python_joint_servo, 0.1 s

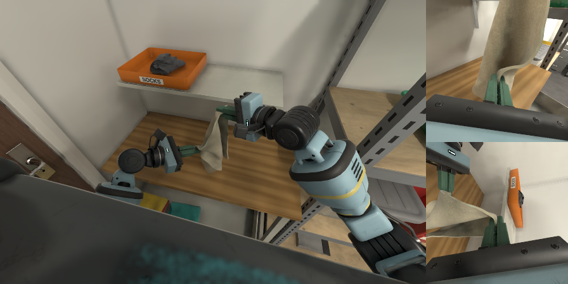R joints 52 12 -46 110 44 -54 94, 474 98 1147, 47 83 -30, 14 26 96, 3. L joints 5 10 6 119 62 -64 123, 444 177 989, 66 -69 -30, -75 -64 -19, 3. Torso joints 519. Base. Head 15 47. Camera 86 21 1443, 66 18 -73, 26 -97 0
right.servo_j([0.901, 0.209, -0.796, 1.918, 0.763, -0.948, 1.644])
right.gripper.move(0.003)
left.servo_j([0.090, 0.176, 0.105, 2.083, 1.081, -1.117, 2.153])
left.gripper.move(0.003)
torso.move(0.519)
base.move(0.000, 0.000, 0.000)
head.move(0.261, 0.822)

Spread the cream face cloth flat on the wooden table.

right.servo_j([0.880, 0.204, -0.789, 1.952, 0.682, -0.989, 1.704])
right.gripper.move(0.004)
left.servo_j([0.099, 0.206, 0.082, 2.116, 1.013, -1.119, 2.119])
